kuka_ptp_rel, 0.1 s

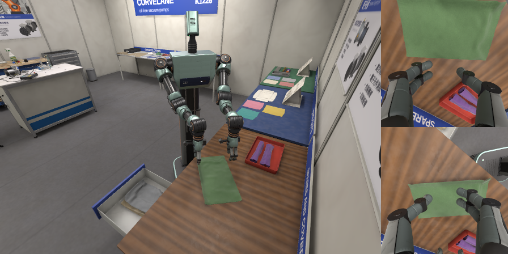R joints 43 -15 56 -11 -100 -164, 621 -103 1002, 1 0 -100, -99 13 -1, 47, tips 0 -33 145, 12 31 146, -12 31 147. L joints 49 -15 47 -10 -96 4, 640 96 1003, 0 0 -100, -99 11 0, 47, tips 0 32 145, 12 -31 147, -12 -31 147. Torso joints 866. Base. Camera 1347 -298 1716, -82 17 -55, 22 98 -2

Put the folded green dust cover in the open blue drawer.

R: GRIP(46.5)
SET_base({forward -0.5, left 0.2, turn_left 0.00})
